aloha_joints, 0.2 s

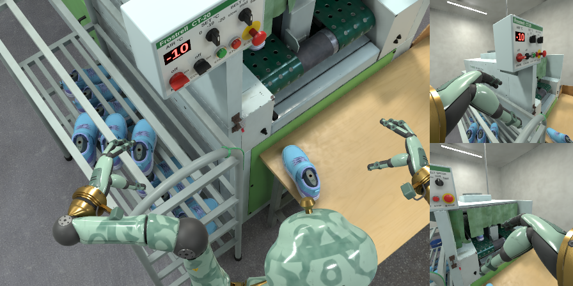R joints 154 63 68 115 97 45 -93, 408 -117 590, 33 75 -58, 94 -20 28, 81, tips 13 -10 103, 18 89 104, 3 90 105. L joints 164 6 -96 88 85 -109 -52, 285 372 615, 49 -57 -66, -87 -39 -30, 80, tips 13 5 105, 18 -86 105, 3 -88 105. Torso joints 743. Camera -136 111 1623, 44 10 -89, 15 -99 -4
[2.860, 0.106, -1.678, 1.530, 1.480, -1.896, -0.912, 0.99, 0.013, 0.005, 0.105, 0.018, -0.086, 0.105, 0.003, -0.088, 0.105, 2.688, 1.108, 1.189, 2.013, 1.690, 0.782, -1.627, 1.00, 0.013, -0.010, 0.103, 0.018, 0.089, 0.104, 0.003, 0.090, 0.105, 0.743]

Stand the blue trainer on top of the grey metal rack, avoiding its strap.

[2.799, 0.175, -1.560, 1.517, 1.472, -1.912, -0.949, 0.99, 0.013, 0.007, 0.105, 0.018, -0.086, 0.106, 0.003, -0.086, 0.105, 2.688, 1.106, 1.189, 2.012, 1.690, 0.782, -1.627, 1.00, 0.013, -0.010, 0.103, 0.018, 0.089, 0.104, 0.003, 0.090, 0.105, 0.743]
